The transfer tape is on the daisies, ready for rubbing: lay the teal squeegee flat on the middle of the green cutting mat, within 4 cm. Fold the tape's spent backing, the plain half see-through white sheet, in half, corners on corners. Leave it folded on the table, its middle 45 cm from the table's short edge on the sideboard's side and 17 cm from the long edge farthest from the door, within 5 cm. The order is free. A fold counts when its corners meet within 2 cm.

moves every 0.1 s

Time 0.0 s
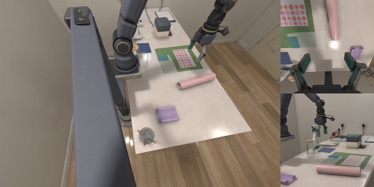C562 R576594362500600500518500402096e517493352

hold
R497502508
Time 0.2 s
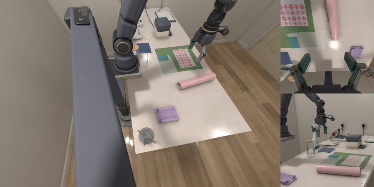C562 R576594362500600500517500402096e517493352

R493506519
R489512533
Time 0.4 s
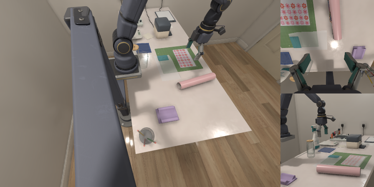C562 R574595366500600500518500402096e516493353

R485516546
R482520553
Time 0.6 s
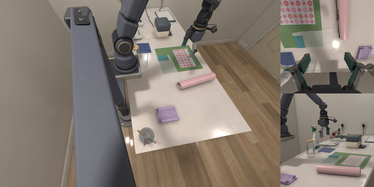C562 R570600379500600500518500402096e517494358

R480523555
R480526555
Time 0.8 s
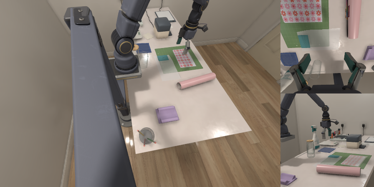C562 R566605391500600499518499402096e518496364

R481528555501501500500
R482531553
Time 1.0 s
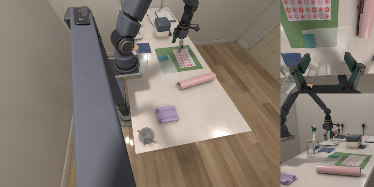C562 R561612403500600500517500401096e520499371

R483535550
R484541546
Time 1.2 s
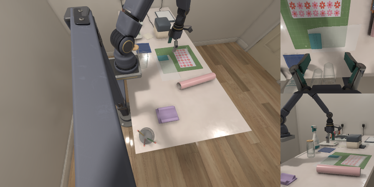C562 R557620414500600499517500401096e522504379

R486546541
R490546532
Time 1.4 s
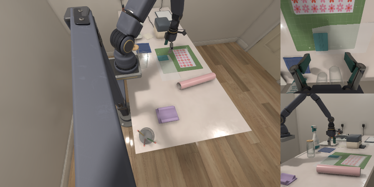C562 R554631422500600499517499401096e524511388

R494545522
R497538512
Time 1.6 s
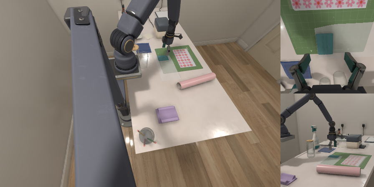C562 R553641426500600499517500401096e526519395

R499530505
R500518501
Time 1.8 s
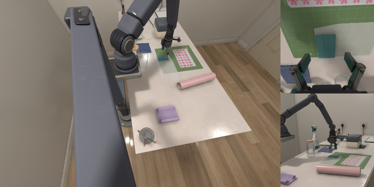C562 R553646427500600500517500401096e528524398

R500507500
hold
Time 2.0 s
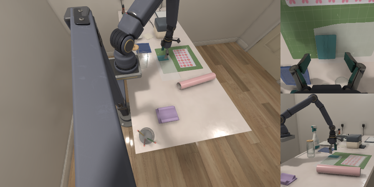C562 R553647427500600500517500401096e528526398

hold
hold
R500510502498500500500
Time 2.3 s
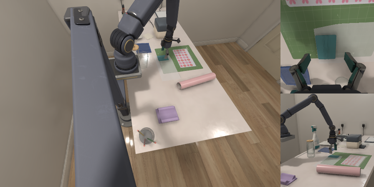C562 R553647427500600500517500401096e528526398

R499520503496500499500
R499523502
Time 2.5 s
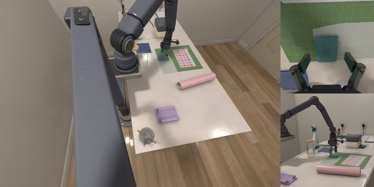C562 R552653428501600497517497401096e528530401

R500520501499500500500
R500515500
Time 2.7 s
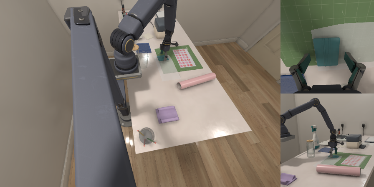C562 R553656428500600496517496401096e528534403

R500511500
R500506500
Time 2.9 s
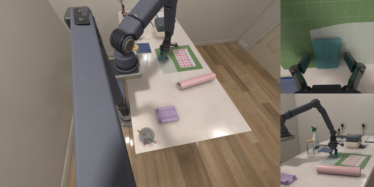C562 R552659428500600496517496401096e529536404

R500502500
hold
hold
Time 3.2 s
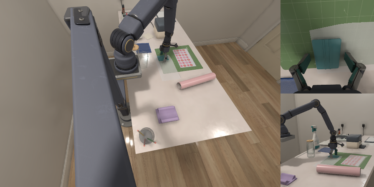C562 R552659428500600496517496401096e529536404

R500502500
R500503500
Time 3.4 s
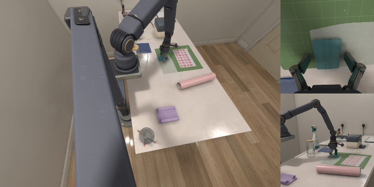C562 R552659428500600497517497401096e529536404

hold
hold
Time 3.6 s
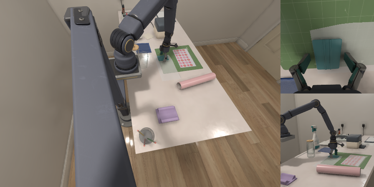C562 R552659428500600497517497401096e529536404

R500497499500500500471
R500493499501500500500
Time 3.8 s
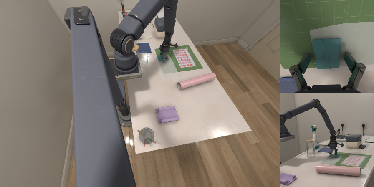C562 R552658428500600498517498401096e529536403

R500494500
hold
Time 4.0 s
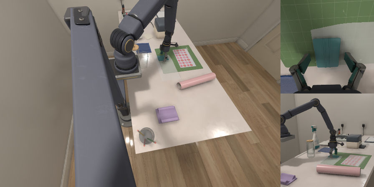C562 R552657428500600498517498401096e529534403

hold
hold
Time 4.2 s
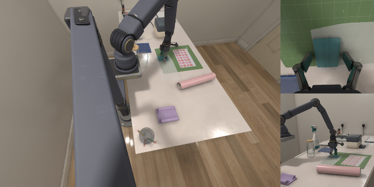C562 R552657428500600498517498401085e529534403

hold
hold
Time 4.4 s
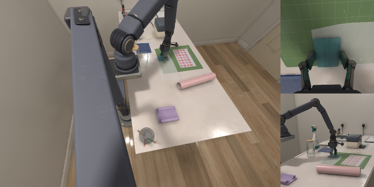C562 R552657428500600498517498401071e529534403

hold
hold
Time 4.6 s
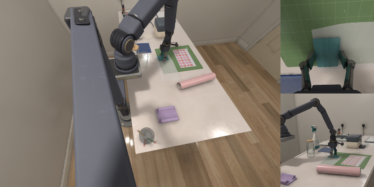C562 R552657428500600498517498401071e529534403

R502493499
R505484499500500500494
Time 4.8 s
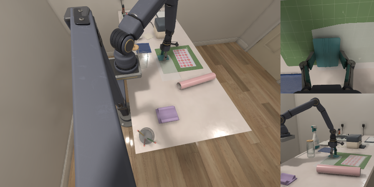C562 R553655428500600498517498401070e529533402

R516478501
R528477501
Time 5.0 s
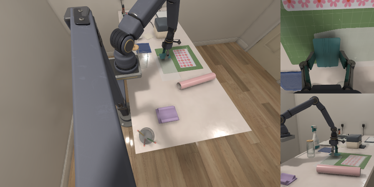C562 R556651428500600499517499401070e529530400

R538483501
R544491501501500500500
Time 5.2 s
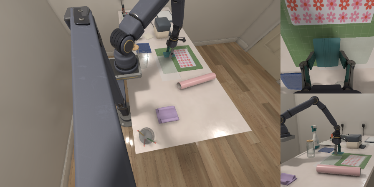C562 R567646429500600499517499401070e532530397

R545498500
R543504500
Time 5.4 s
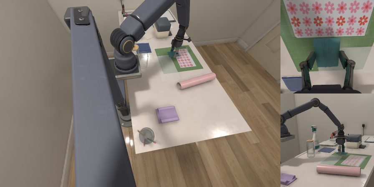C562 R576646429500600499517499401070e537534395

R537511500
R529515500
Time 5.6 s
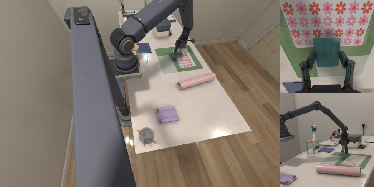C562 R584649429500600499517499401070e541541394

R519518501501500499500
R511518501
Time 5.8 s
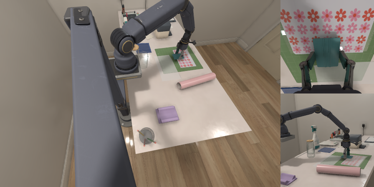C562 R588653429500600500517500401070e543547393

R505514501
R501510500
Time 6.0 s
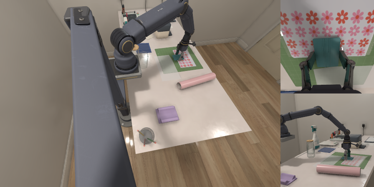C562 R589656429500600500517500401070e544550394

hold
R500501500
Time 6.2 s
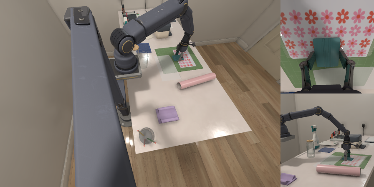C562 R588657429500600500517500401070e544551394

hold
hold
R500500500500500500511
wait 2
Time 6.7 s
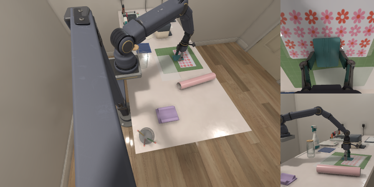C562 R588657429500600500517500401070e544551394

hold
hold
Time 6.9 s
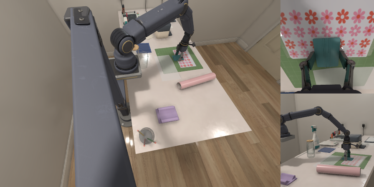C562 R588657429500600500517500401071e544551394

hold
hold
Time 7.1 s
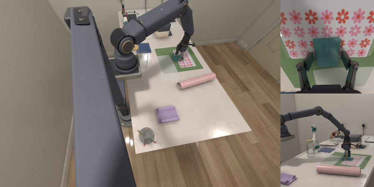C562 R588657429500600500517500401081e544551394

hold
hold
hold
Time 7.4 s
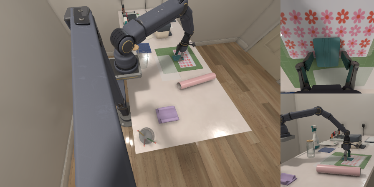C562 R588657429500600500517500401081e544551394

R499490499500500500515
R497478497
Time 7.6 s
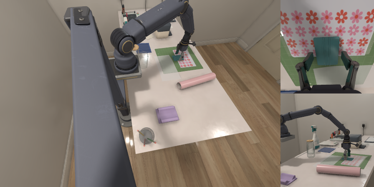C562 R588655429500600500517500401081e544549393

R489470490
R480468481
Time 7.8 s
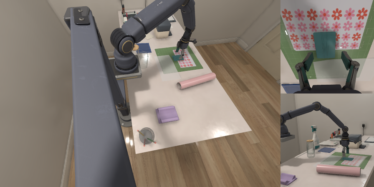C562 R585647426501600500517500401084e542542392

R471475473500499501500
R465484468
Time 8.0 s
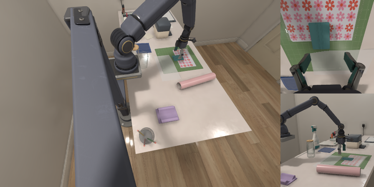C562 R578642419500600501518501402096e540531389

R462493465
R462501465499499500500
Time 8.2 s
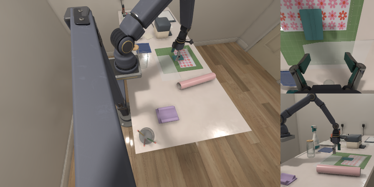C562 R570641411500600501518501402096e537523386

R466508469
R472513474
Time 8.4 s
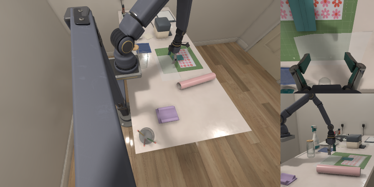C562 R563643405501600500519500402096e535520384

R480516481
R488515488
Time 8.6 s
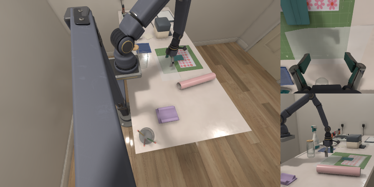C562 R559646402501600500519500402096e536520384

R494509494
hold
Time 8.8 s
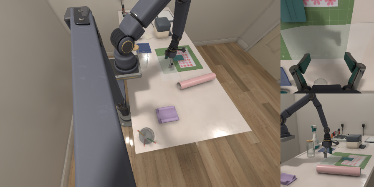C562 R558648400500600500519500402096e536521384

R500501500
hold
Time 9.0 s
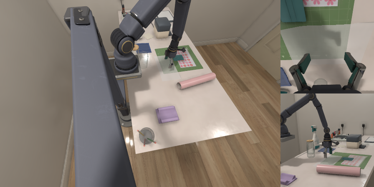C562 R558648400500600500519500402096e537521384

hold
hold
R500510502
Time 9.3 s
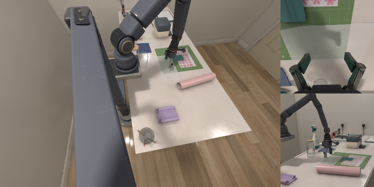C562 R558648400500600500519500402096e537521384

R500520502
R500521501
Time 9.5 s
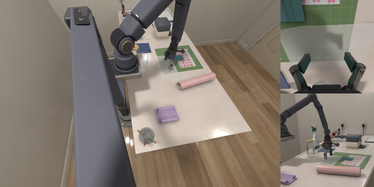C562 R558653401500600500519500402096e538525386

R500519501
R500515501
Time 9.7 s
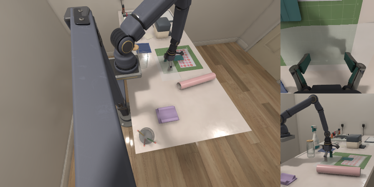C562 R558656401500600500519500402096e540529387

R500510500
R500505500
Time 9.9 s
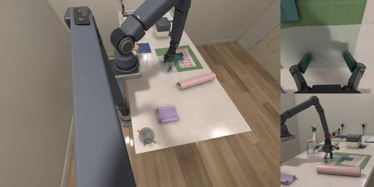C562 R558659401500600500518500402096e540531388

hold
hold
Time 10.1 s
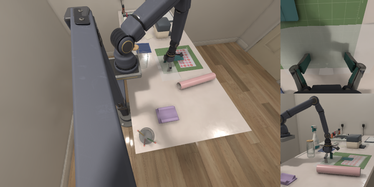C562 R558659401500600500519500402096e540531388

R500501500500499500490
R500501500500499500490
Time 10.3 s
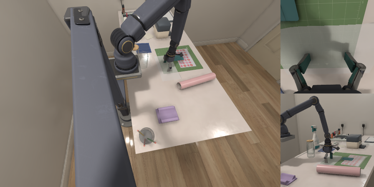C562 R558659401500600500519500402096e540531388

R500501500500500500490
R500500500
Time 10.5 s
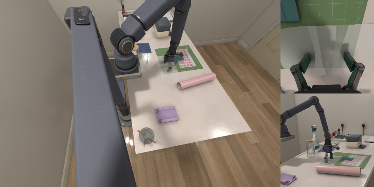C562 R558659401500600500519500402092e540531388

R499500499500500500490
R499500499500500501490
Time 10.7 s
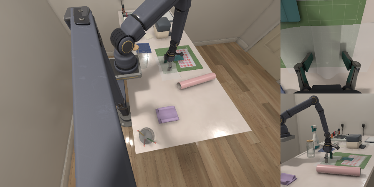C562 R558658401500600500519500402084e540530388

R499500499500500501490
R499499499500500500490
